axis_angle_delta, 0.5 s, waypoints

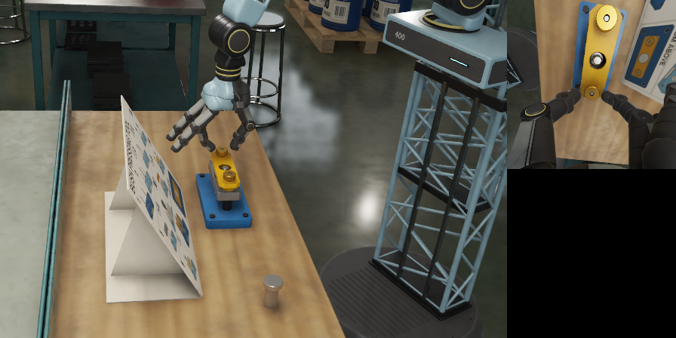R 680 -104 141, 0 0 -100, 96 -28 0, 36, tips 0 -32 176, 30 124 157, 0 28 177, -30 123 158. Camera 1528 1166 928, -52 -70 -49, -83 56 9

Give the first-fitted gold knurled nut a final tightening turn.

position: 0.0 0.1 -0.9; rotation: -0.09 -0.99 0.14 0.1; gripper: 3.7; thumb: 0.0 0.0 0.0; index: 0.0 0.1 -0.1; middle: 0.0 0.0 0.1; ring: 0.0 0.2 -0.1
